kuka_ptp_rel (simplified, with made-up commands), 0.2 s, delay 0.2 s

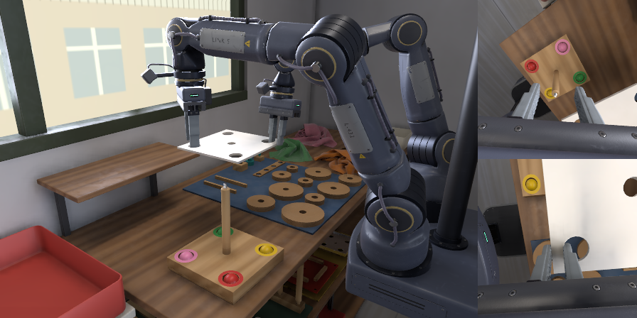R joints -56 36 -26 81 6 72 122, 430 61 293, 0 16 -99, 100 -2 0, 16. L joints 14 19 15 67 -25 94 -130, 479 351 359, 0 0 -100, 80 -60 0, 50. Torso joints 497. Base. Camera -85 923 591, 57 -75 -34, -80 -60 0

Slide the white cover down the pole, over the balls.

R: PTP_REL {A1 -4.06, A2 2.90, A3 1.24, A4 -1.11, A5 0.99, A6 -1.15, A7 5.11}
R: GRIP(0.0)
